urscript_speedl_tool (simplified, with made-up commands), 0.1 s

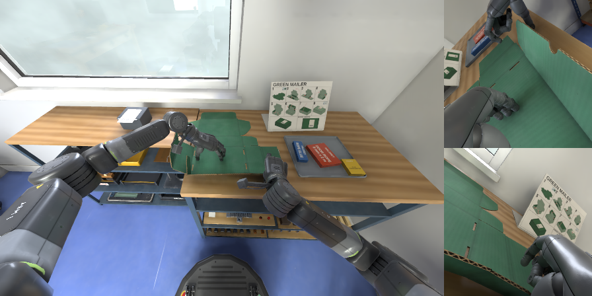R 177 498 336, 10 91 40, 21 -41 89, 37, tips 15 11 112, 15 82 113, 6 43 75, -10 41 66, -21 39 60. L -53 504 407, 1 100 6, -100 1 0, 89, tips 16 6 124, 20 -98 126, 4 -98 125, -12 -99 122, -28 -99 105. Base. Head 0 42. Camera 520, 0 73 68, 100 0 0

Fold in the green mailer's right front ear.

right: speedl(in_tool([0.036, 0.149, -0.004, 0.00, 0.08, -0.20]), a=5)
right: rq_move(157)
right: set_thumb([0.000, 0.000, 0.000])
right: set_index([0.000, 0.000, 0.000])
right: set_middle([0.000, 0.000, 0.000])
right: set_ring([0.000, 0.000, 0.000])
right: set_little([0.000, 0.000, 0.000])
left: speedl(in_tool([0.000, 0.000, 0.000, 0.00, 0.00, 0.00]), a=5)
left: rq_move(58)
left: set_thumb([0.000, 0.000, 0.000])
left: set_index([0.000, 0.000, 0.000])
left: set_middle([0.000, 0.000, 0.000])
left: set_ring([0.000, 0.000, 0.000])
left: set_little([0.000, 0.000, 0.000])
set_base([0.000, 0.000, 0.00])
set_head([0.00, 0.00])
